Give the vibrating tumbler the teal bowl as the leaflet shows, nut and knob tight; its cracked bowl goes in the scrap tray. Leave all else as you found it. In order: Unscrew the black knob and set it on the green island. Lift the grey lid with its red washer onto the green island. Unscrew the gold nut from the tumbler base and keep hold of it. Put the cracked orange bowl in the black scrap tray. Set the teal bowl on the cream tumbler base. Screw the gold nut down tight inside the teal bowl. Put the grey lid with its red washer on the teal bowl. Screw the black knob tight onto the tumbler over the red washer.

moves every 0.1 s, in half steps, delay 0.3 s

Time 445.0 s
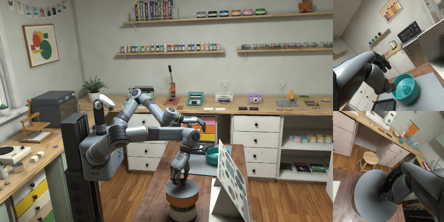C518 R510692547500600501433501425034t517521624i526571625m506572625r487540567e440629544 L544677661546589502411546496044t517483623i526423624m506423625r485422621e444634732

Ri500499499m500494499
Rt501508499i500494499m500498499
Rt501515497i499491498m500496498r500500497
Rt501515497
Rt501514497i499491498m500494498r500500497
R500504500500488500500r500500497
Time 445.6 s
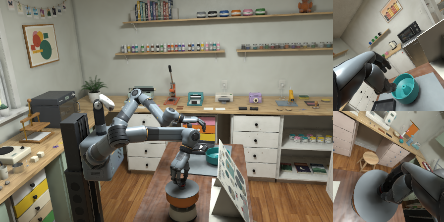C518 R510692547500600501433501425028t517521624i525567625m506565625r487540567e440629544 L543677661546589502411546496044t517483623i526423624m506423625r485422621e444634732

R500504500500462500500r500500497e477490489
R500504498500434498500t502515497i499490497m500494497r500500497
R502504498500412498500t502516496i499489497m500493497r500500497
R502504498500400498500t502518496i499489497e432502449
R502504500500398498500t502519495i499488497m500493497r500501498
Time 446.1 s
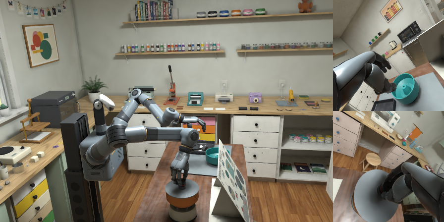C518 R510692547500600501443500418026t516523624i525567625m506565625r487540562e438628543 L544677661546589502411546496044t517483623i526423624m506423625r485422621e444634732

R502504500498396498500i499489497r500501498
R502506500500394498500
R500506500500396498500
R500506498500396498500i499488497r500501499
R502506500500396500500
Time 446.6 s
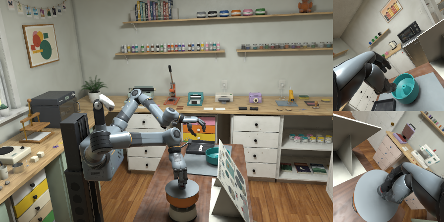C518 R510691547500600500530501405026t516523623i525566625m506565624r487541558e421631529 L543677661546589502411546496044t517483623i526423624m506423625r485422621e444634732

R502506500502396500500
R502508500502396498500
R500508500502400498500
R500506500502404500500
R500506500502406500500
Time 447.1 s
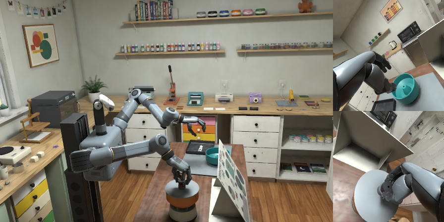C518 R510691547499600500596501471026t516523623i525567625m506565624r486542557e403645516 L543677661546589502411546496044t517483623i526423624m506423625r485422621e444634732

R500506500500406500500
R500504500502404500500
R500504502502400500500
R502504502502398500500
R500502502500396500500
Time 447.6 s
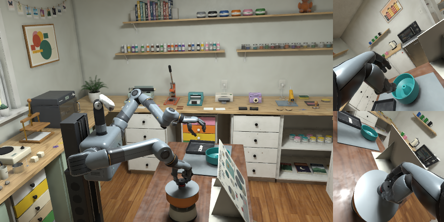C518 R510691547500600499583500556025t516524623i525567626m506565624r486542556e403647515 L543677661546589502411546496044t517483623i526423624m506423625r485422621e444634732

R500502502500392500500e602494538
R500502502500394502500
R500502500500408502500
R500502500502424502500
R500502500502452502500
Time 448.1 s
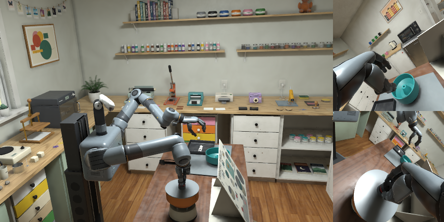C518 R510692547501600500503500600025t516524623i525567626m506566624r486542556e424645521 L544677661546589502411546496044t517483623i526423624m506423625r485422621e444634732

Rt503518496i499487496r500501500
hold
hold
R500502500500502502500t502511498i499492498m500495499
R500502500500506502500t500502500i500499500m500499500
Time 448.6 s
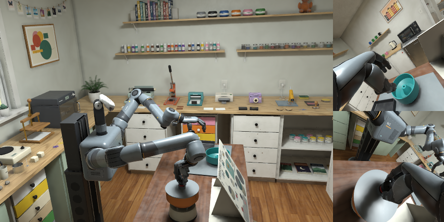C518 R510692548500600501449499586025t516524623i525567626m506566625r486543556e438647528 L544677661546589502411546496044t517483623i526423624m506423625r485422621e444634732

R500502500500518500500t500499500i500501500m500501500e486490496
R500504500500536500500t500499500i500501500m500501500
R500504500500566500500t500498500i500502500m500502500
R500504500500592502500t500498500i500502500m500502500e420488463
R500502500502606502500t501495499i501508499m500507499r500498503
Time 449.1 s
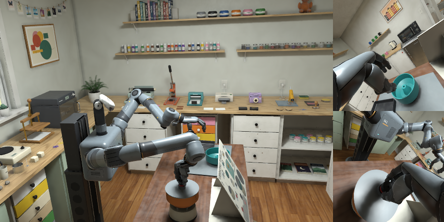C518 R510692548500600501458500591029t516522624i525569626m506567625r486543556e437646528 L544677661546589502411546496044t517483623i526423624m506423625r485422621e444634732

R500500502502608500500t501496500i501507499m500507499r500499505
R500502502500608500500t501499500i500504499m500505499r500499505e401502471
R500504500500608500500i500499500m500501500r500499506
R500504500502604500500
R500502502502596500500t500501500r500499504
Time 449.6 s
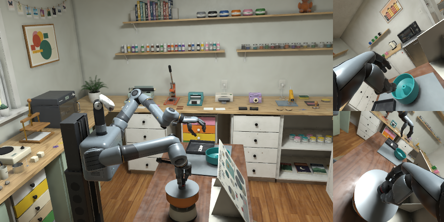C518 R510692547499600500542501591041t517517623i526577625m506575624r487542560e417645519 L543677661546589502411546496044t517483623i526423624m506423625r485422621e444634732

R502500502500594500500
R502502500498594500500
R502502500498598500500e499490504
R502502500498604500500
R502500502498606500500
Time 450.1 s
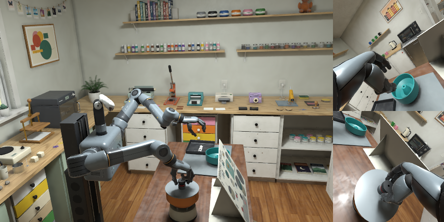C518 R510692547499600501598501521039t517519623i526575625m506575624r487540566e400648514 L543677661546589502411546496044t517483623i526423624m506423625r485422621e444634732

R500502500498608502500
R502502500498610502500e573446540
R502500500498610502500
R500498502498610502500
R500500502497608504500e583460561
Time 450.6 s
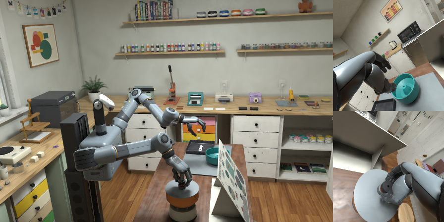C518 R510692547499600502574502433039t517519623i526575625m506574624r487540566e408643517 L543677661546589502411546496044t517483623i526423624m506423625r485422621e444634732

R500500502497608504500
R500500502497606504500e574480564
R499502504499600504500e562478567
R499500504500584502500e548476565
R499498504500560502500e531480553
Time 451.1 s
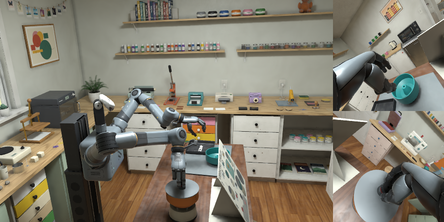C518 R510692547501600501483501402039t517519623i526575625m506574624r487540566e429632532 L544677661546589502411546496044t517483623i526423624m506423625r485422621e444634732

R500500502500528502500
hold
hold
hold
hold
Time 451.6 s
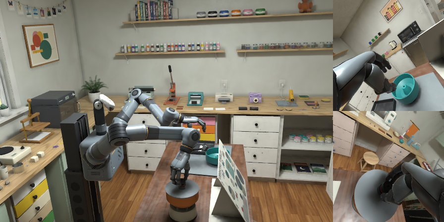C518 R510691547500600501433500425039t517519623i526575625m506574624r487540566e440628545 L544677661546589502411546496044t517483623i526423624m506423625r485422621e444634732

Rt500502500i500497500m500498500
Rt500505500i499494500m500495500
hold
Rt500504500i499494500m500495500
Rt500499500i499494500m500495500
Ri500499499m500495500
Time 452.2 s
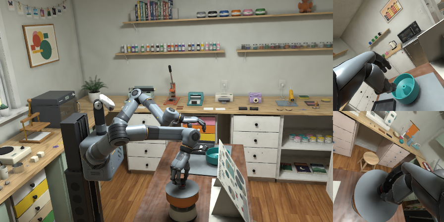C518 R510692547500600501434500425035t517521623i526572625m506572624r487540566e440628545 L544677661546589502411546496044t517483623i526423624m506423625r485422621e444634732

Rt500504500i500497499m500499500
Rt501512498i500495499m500498499r500500498
R500502502500498500500t501515497i499493499m500497498r500500497
R500502500500476500500t501513497m500496498
R500502500500450498500t501513497i499491498m500494498r500500497
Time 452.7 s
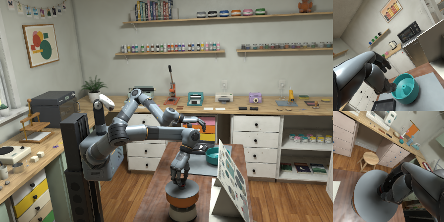C518 R510692547500600501434500425030t517521624i525568625m506567625r487540566e440628545 L543677661546589502411546496044t517483623i526423624m506423625r485422621e444634732

R498502498500424498500r500500497e450490467
R500504498500406498500t501514497m500493498
R500504498500396498500t501516497i499491498m500493498r500500497
R500504500500394498500t501518496i499490498
R500506498500394498500i499490497r500501497
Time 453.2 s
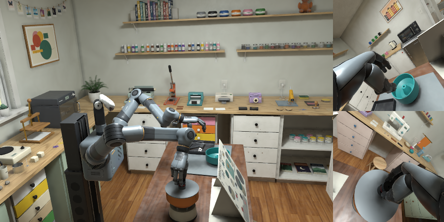C518 R510691547500600501463501407027t517523623i525567625m506567624r487541562e434627541 L544677661546589502411546496044t517483623i526423624m506423625r485422621e444634732

R500506498500394498500
R500506498500394498500r500501498
R500506498500396498500
R500506498500396498500
R500508498500394498500
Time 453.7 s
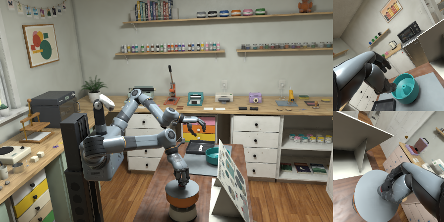C518 R510691547500600501556501417026t517523624i525567625m506567624r487541558e414635524 L543677661546589502411546496044t517483623i526423624m506423625r485422621e444634732

R500508498502400498500
R500506498502404498500
R500506498502408500500
R500506498500406500500
R502506498502404498500
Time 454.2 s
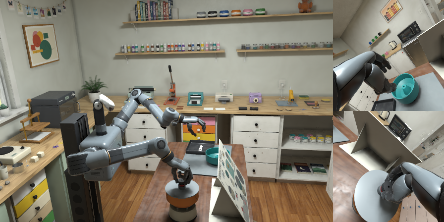C518 R510691548500600500600500499026t517524624i525567625m506567624r487542557e400647515 L543677661546589502411546496044t517483623i526423624m506423625r485422621e444634732

R502504498502398498500
R502504500502394500500
R502504500502394500500
R502502500502394500500
R502502500500394500500
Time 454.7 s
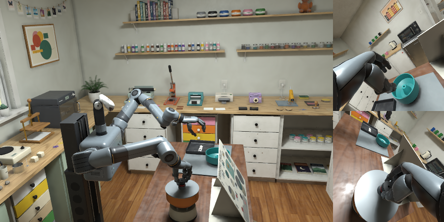C518 R510691547500600499564500577026t517524624i525567625m506567625r487542557e408645516 L543677661546589502411546496044t517483623i526423624m506423625r485422621e444634732

R502502502500402500500
R502502502502416500500t500517496m500492497r500501499e573504540
R502502502502442500500
R502502502500470502500
hold
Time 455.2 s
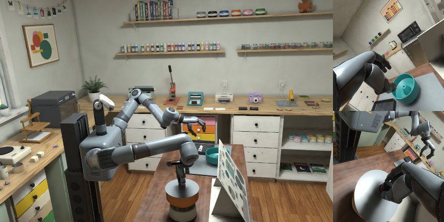C518 R510691547501600500474500597026t517524624i525567625m506567625r487542557e432646524 L544677661546589502411546496044t517483623i526423624m506423625r485422621e444634732

hold
R502502502500502500500t500513497i499491498m500493498
R502502502500506500500t500505499i500497499m500497499
R502502502500518500500t500499500i500501500m500501500
R502502502502536500500t500499500i500501500m500501500
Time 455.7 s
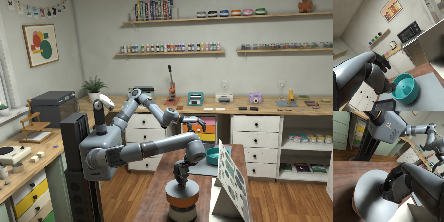C518 R510691547500600500449500586026t517524624i525567625m506567625r486543556e439647528 L543677661546589502411546496044t517483623i526423624m506423625r485422621e444634732

R502502500502566500500t500499500i500502500m500502500
R502504500500594502500t500498500i500502500m500502500e420486465
R498504500500606502500t500496500i501506500m500505500r500500501
R498502500502608500500m500505500r500499505
R498502500502608500500i500503500
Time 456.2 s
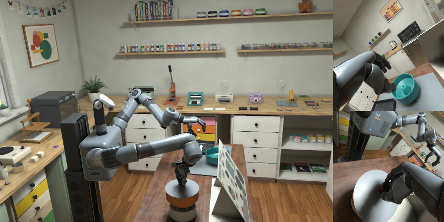C518 R510692548500600500475500597031t517522624i526570625m506569625r486543556e432646524 L544677661546589502411546496044t517483623i526423624m506423625r485422621e444634732

R500504500502608502500t500500499r500499505e412506480
R500504500502604500500t500501500r500499505
R502502500500598500500r500499505
R502504500500596500500r500499504
R502504500500596500500
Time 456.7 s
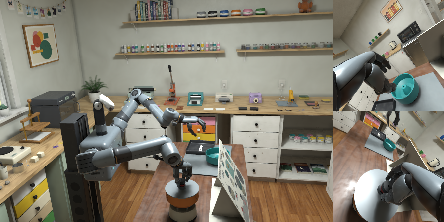C518 R510692547499600500568501574040t517518624i526575625m506575625r487542561e408646516 L543677661546589502411546496044t517483623i526423624m506423625r485422621e444634732

R500504500498598500500
R500502500498602502500e521478509
R500502500498606502500
R500500498498608500500
R500504498498610502500e574452536
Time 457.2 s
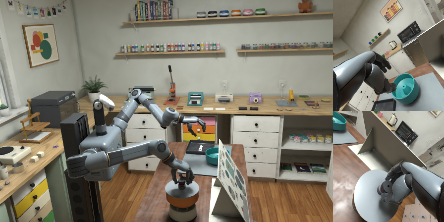C518 R510692547499600501600501494039t517519624i526575625m506575625r487540566e400649514 L543677661546589502411546496044t517483623i526423624m506423625r485422621e444634732

R502502498498610502500
R500500500497610504500e587450558
R500500502497608504500
R500500502497610504500
R500502502497608504500e573472570
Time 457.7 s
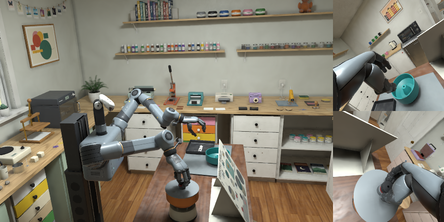C518 R510692547500600502550502413039t517519624i526575625m506575625r487540566e416638522 L543677661546589502411546496044t517483623i526423624m506423625r485422621e444634732

R500502502499600504500e560466577
R500498502500584502500e545472569
R500498502500558502500
R498500502500528502500
hold
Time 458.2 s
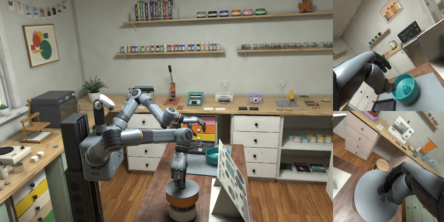C518 R510692547500600501456501410039t517519624i526575625m506575625r487540566e436630539 L544677661546589502411546496044t517483623i526423624m506423625r485422621e444634732

hold
hold
Rt500505500i499493500m500494500
hold
Rt500505500i499493500m500494500
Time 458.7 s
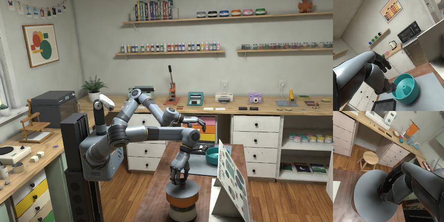C518 R510691547500600501433501425039t517519624i526575625m506575625r487540566e440629544 L544677661546589502411546496044t517483623i526423624m506423625r485422621e444634732

Rt500499500i499493500m500494500
Ri500498500m500494500
Ri500498499m500494500
Rt501505499i500494498m500499499
Rt501512498i499491498m500497498r500500498
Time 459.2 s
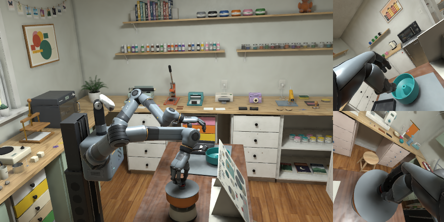C518 R510691547500600501434501425029t517522624i525568626m506567625r487540566e440629544 L544677661546589502411546496044t517483623i526423624m506423625r485422621e444634732

Rt501515497i499490498m500496497r500500497
R502502500i499491498m500495498
R502502500498488500500r500500497
R502502500498462500500r500500497
R500502500500436498500
R500502498500414498500t502515497i499490497m500494498r500500497e445492460
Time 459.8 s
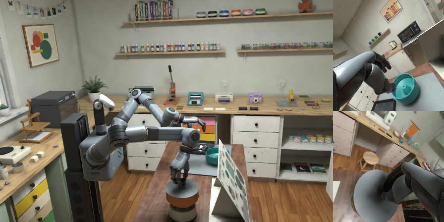C518 R510691547500600501434501425026t516522623i525566625m506565624r487540564e440629544 L544677661546589502411546496044t517483623i526423624m506423625r485422621e444634732

R502504498500402498500t502516497i499489497
R502504500500398498500t503518496i499488497m500493498r500501497
R502504500500398498500e423524439
R502504500500396498500m500493497r500501498
R502506502500398500500r500501499
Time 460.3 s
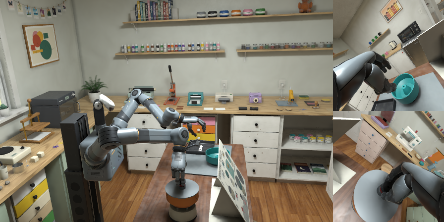C518 R510691547500600500490500400026t516522624i525566625m506564624r487540560e429628535 L543677661546589502411546496044t517483623i526423624m506423625r485422621e444634732

R502506500500398500500
R500506500500398498500
R500506502502398498500
R500506502502398500500
R500506502500402500500
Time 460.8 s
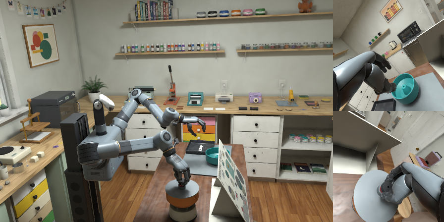C518 R510691547499600500576501435026t517522624i525566625m506564624r487542557e409639520 L543677661546589502411546496044t517483623i526423624m506423625r485422621e444634732

R500506502500404500500
R500506502502406500500
R498506502502406500500
R498504502502402500500
R498502502502398500500
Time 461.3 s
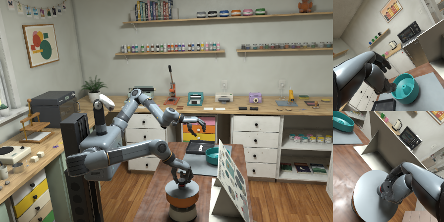C518 R510691547500600499598500522025t517523623i525566626m506564624r487542557e400647515 L544677661546589502411546496044t517483623i526423624m506423625r485422621e444634732

R500500502502394500500
R500498502502394500500
R498496500502396500500 L500502498
R500498502500398502500e597500543 L500502500
R500498502500410502500t501517496r500501499
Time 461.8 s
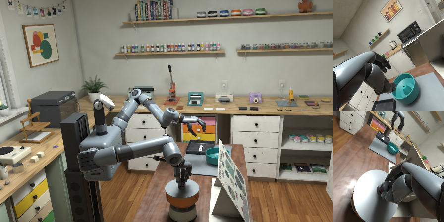C518 R510691547501600500543500590025t517523623i525567626m506564624r487542557e414645518 L544677661546589502411546496044t517483623i526423624m506423625r485422621e444634732

R500498502500430502500
R500498502500460502500
hold
hold
Rt501512498i499490497m500496499
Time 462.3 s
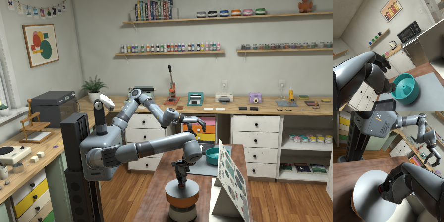C518 R510690548501600501461500592025t517523623i525567626m506565624r486543556e435646527 L544677661546589502411546496044t517483623i526423624m506423625r485422621e444634732

R500502502
hold
R500498502
R497488506
R493482523500506500500
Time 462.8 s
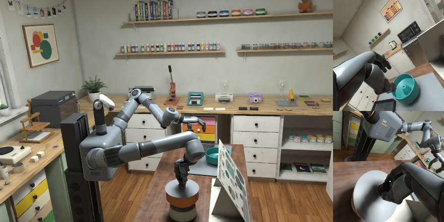C518 R510690548500600501456500590026t516522624i525566625m506564624r486543556e437646528 L544677661546589502411546496044t517483623i526423624m506423625r485422621e444634732

R487484553500516500500e474478495
R479488578500522500500e467476492
R475492594500524502500t502514497e463480491
R474496603502526502500t502516496i499490497m500495498e467482492
R474500605502526500500t503518496i499489497m500494498e471482494
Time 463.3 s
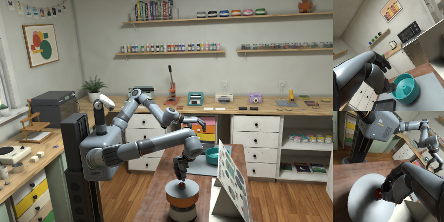C518 R509687553500600500461500592026t516522624i525566625m506564625r486543556e434644527 L544677661546589502411546496044t517483623i526423624m506423625r485422621e444634732

R474504605502524500500t503518496i499488497e474482499
R472504607500524500500
R472506607500524500500
R474508605502526500500e494494501
R477524600502526500500e499494504
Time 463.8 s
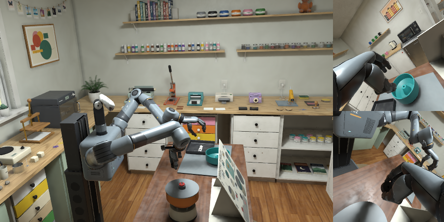C518 R501686579500600500483500599026t516523624i525566625m506564625r486543556e426639525 L544677661546589502411546496044t517483623i526423624m506423625r485422621e444634732

R478548590502526500500e503490508
R485572571500524498500e505492509
R492592541500520498500e509500505
R497606520500516500500e514508502
R501614506502514500500e518512500
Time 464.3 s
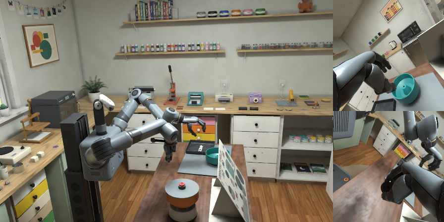C518 R493691606499600500506500600026t516523624i525566626m506564625r486543556e426636527 L543677661546589502411546496044t517483623i526423624m506423625r485422621e444634732

R502612500500512498500e522512503
R502606498500508498500e527512508
R502592500
R502576500
R502556500
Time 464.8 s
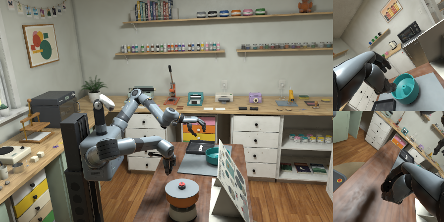C518 R492717612499600500521500598026t516523624i525566626m506564625r486543556e431638528 L544676661546589502411546496044t517483623i526423624m506423625r485422621e444634732

R502536498
R500522500t502515497i499489497m500495498
R500512500t502513497i499490497m500496498
R500508500
R500506500t502514497
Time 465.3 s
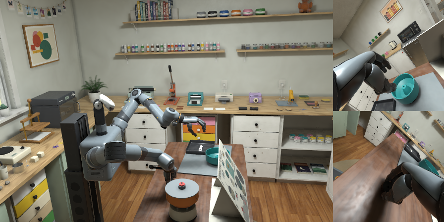C518 R492734612499600501522499598026t516523624i525566626m506564625r486543556e437642530 L544677661546589502411546496044t517483623i526423624m506423625r485422621e444634732

Rt502516497i499490497
Rt502518496i499489497m500495498
Rt502519495
Rt501509498i500494498m500497499
Rt500499500i500499500m500499500
Rt500499500i500501500m500501500
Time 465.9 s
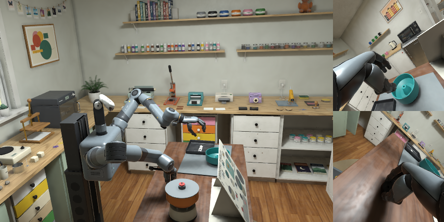C518 R492735612500600501522499598026t516522623i525566625m506564624r486543556e438643530 L543677661546589502411546496044t517483623i526423624m506423625r485422621e444634732

Rt500498500i500502500m500502500
Rt500499500i500503500m500503500
Rt501497500i500504500m500503500
Rt501492500i501513500m500510500r500499504
Rt501487500i502517499m500513500r500497506
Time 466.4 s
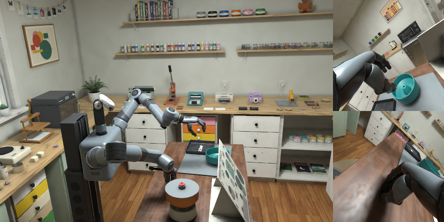C518 R492735612500600501522499598029t516520623i525567625m506566624r486543556e438643530 L543677661546589502411546496044t517483623i526423624m506423625r485422621e444634732

Rt501487500i502516499r500498507
Ri501508499r500499506
Rt501494500i500499500r500500504
Rt500502500r500500503
Rt500507500m500499500
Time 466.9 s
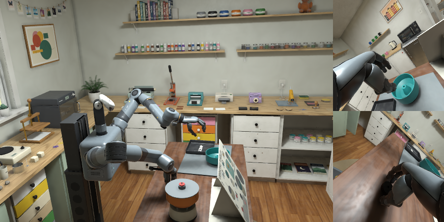C518 R492736612500600501522499598056t517509623i527585624m506579624r487540563e438643530 L543677661546589502411546496044t517483623i526423624m506423625r485422621e444634732

Rt500515499i500496500m500495499r500500499
Rt501520499i500494500m500492499r500500497
Rt501520498i499492500m500493499
R500498502t500496501i500500501m500505501r500500502
R500488502t499488501i500503500
